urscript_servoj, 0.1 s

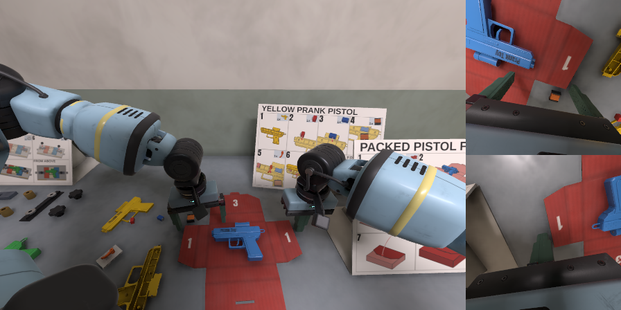R joints 124 5 -93 73 -88 87 -144, 556 26 825, 0 0 -100, -53 85 0, 0. L joints -17 128 41 125 101 -61 99, 436 264 828, 4 -5 -100, -62 78 -7, 110. Torso joints 308. Base. Camera 222 44 1230, 74 41 -53, 49 -87 0
servoj([2.1719, 0.0813, -1.6248, 1.2751, -1.5399, 1.5210, -2.5094]) # right
rq_move(255) # right
servoj([-0.2978, 2.2314, 0.7136, 2.1827, 1.7576, -1.0577, 1.7299]) # left
rq_move(0) # left
set_torso([0.308])
set_base([0.000, 0.000, 0.0000])

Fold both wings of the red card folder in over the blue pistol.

servoj([2.1833, 0.1701, -1.6491, 1.4528, -1.5348, 1.4962, -2.4214]) # right
servoj([-0.3043, 2.2256, 0.7067, 2.1716, 1.7522, -1.0545, 1.7162]) # left
set_base([0.000, 0.000, -0.0001])
